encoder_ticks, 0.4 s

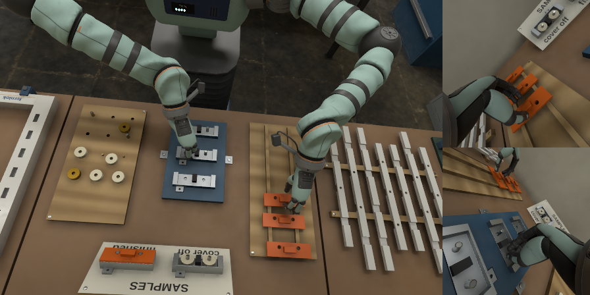R joints 118 40 -106 108 75 -59 104, 518 17 36, 0 0 -100, 92 39 0, 0, tips 13 33 104, 20 45 105, 5 46 105. L joints 84 72 -72 94 83 -68 72, 634 282 49, 0 -1 -100, -100 -3 0, 26, tips 12 -20 104, 20 -58 105, 5 -59 106. Torso joints 177. Camera 816 52 677, -44 8 -90, -5 99 11
3395,2504,845,3281,2901,1382,3231,0,13,33,104,20,45,105,5,46,105,3003,2864,1234,3122,2988,1277,2863,26,12,-20,104,20,-58,105,5,-59,106,177

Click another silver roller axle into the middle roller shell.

3400,2507,847,3282,2909,1382,3226,21,13,24,105,20,56,105,6,56,106,3003,2864,1234,3122,2988,1277,2863,26,12,-20,105,20,-59,105,5,-59,106,177
